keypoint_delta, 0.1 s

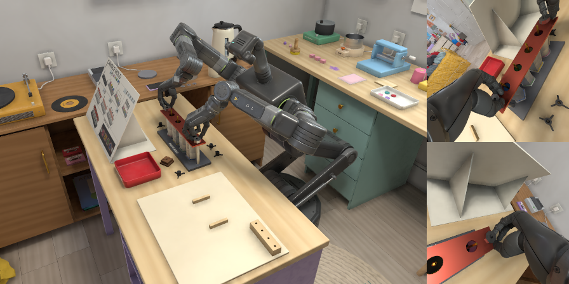R -190 749 1356, -1 100 0, -93 -1 36, 5, tips 12 38 123, 24 63 126, 6 55 123, -10 43 56, -22 42 51. L -58 749 1119, 0 100 1, 100 0 0, 10, tips 16 -36 122, 23 -56 123, 7 -66 124, -10 -43 56, -22 -41 51. Base. Camera 878, 0 57 82, 100 0 0

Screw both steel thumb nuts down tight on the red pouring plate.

R500500498505500499496500502t504498501i499495499m501504501r500500500l500500500 L499499495491501496511501505t502479491i499506498m499514495r500500500l501501501 B500500500
